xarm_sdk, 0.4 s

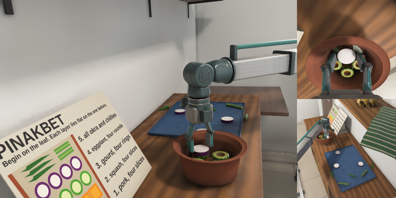R 757 -549 76, 0 0 -100, -79 61 0, 59. Base. Camera 1489 -303 447, -84 -48 -26, -48 87 -8
arm.set_servo_cartesian([757.1, -549.2, 76.4, -180.0, 0.1, -127.7])
arm.set_gripper_position(520)
base.move(0.0, 0.0, 0.0)

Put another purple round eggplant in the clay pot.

arm.set_servo_cartesian([696.6, -566.9, 139.5, -180.0, 0.1, -127.7])
base.move(-0.1, 0.0, 0.0)
